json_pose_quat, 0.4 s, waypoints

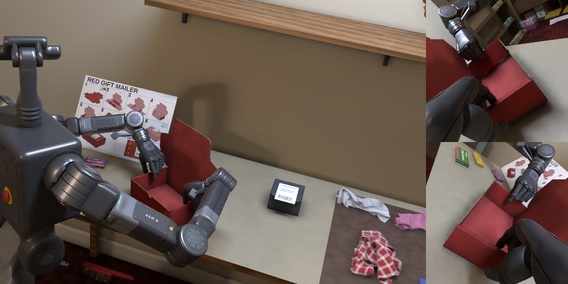R 493 -126 59, 1 11 -99, 4 99 11, 16, tips 16 23 125, 15 63 125, 7 46 61, -10 43 56, -22 42 51. L 499 114 52, 2 -19 -98, 2 98 -18, 12, tips 15 -27 124, 15 -67 125, 6 -42 72, -10 -40 66, -21 -39 59. Base. Camera -494 -1154 1114, 63 61 -48, 74 -67 12
{"right": {"position": [0.493, -0.126, 0.059], "rotation": [0.004, 0.021, 0.998, 0.057], "gripper": 0.016, "thumb": [0.016, 0.023, 0.125], "index": [0.015, 0.063, 0.125], "middle": [0.007, 0.046, 0.061], "ring": [-0.010, 0.043, 0.056], "little": [-0.022, 0.042, 0.051]}, "left": {"position": [0.499, 0.114, 0.052], "rotation": [0.011, 0.012, 0.996, -0.093], "gripper": 0.012, "thumb": [0.015, -0.027, 0.124], "index": [0.015, -0.067, 0.125], "middle": [0.006, -0.042, 0.072], "ring": [-0.010, -0.040, 0.066], "little": [-0.021, -0.039, 0.059]}, "base": [0.000, 0.000, 0.000]}

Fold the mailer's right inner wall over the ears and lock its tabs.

{"right": {"position": [0.494, -0.121, 0.047], "rotation": [0.001, 0.021, 0.998, -0.058], "gripper": 0.024, "thumb": [0.014, 0.020, 0.124], "index": [0.015, 0.076, 0.125], "middle": [0.006, 0.043, 0.072], "ring": [-0.010, 0.041, 0.062], "little": [-0.021, 0.040, 0.057]}, "left": {"position": [0.497, 0.117, 0.037], "rotation": [0.001, 0.010, 0.996, -0.086], "index": [0.015, -0.067, 0.126], "middle": [0.006, -0.042, 0.078], "ring": [-0.010, -0.040, 0.065]}}
